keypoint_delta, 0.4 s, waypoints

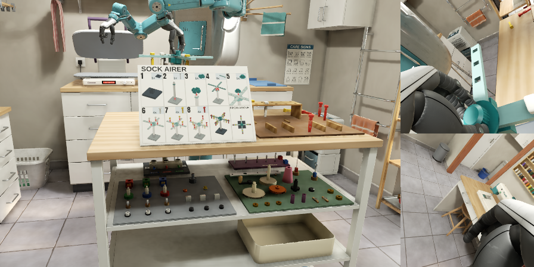R -547 -27 1863, -3 100 -4, -59 -5 -81, 27, tips 15 18 124, 15 76 125, 6 44 75. L -112 16 1475, 0 100 0, -66 0 -75, 23, tips 21 -28 124, 23 -70 125, 5 -64 125. Base. Camera 1208, 1 27 96, 100 -2 0

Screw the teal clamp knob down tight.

R500500500498500496503500504t500500500m500500500 L500499500496500495506500505t500504500i500496500m500496500 B500500500
